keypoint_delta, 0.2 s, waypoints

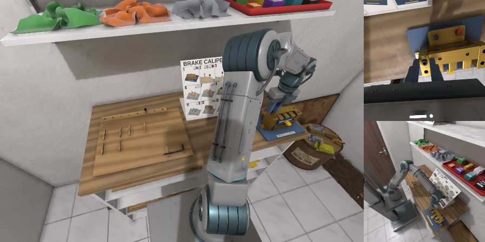R 424 497 506, 0 100 0, 98 0 17, 22. Base. Head -15 49. Camera 611, 0 75 66, 100 0 0

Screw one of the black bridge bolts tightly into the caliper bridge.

R500499500508500481491501518 B500500500 E501500
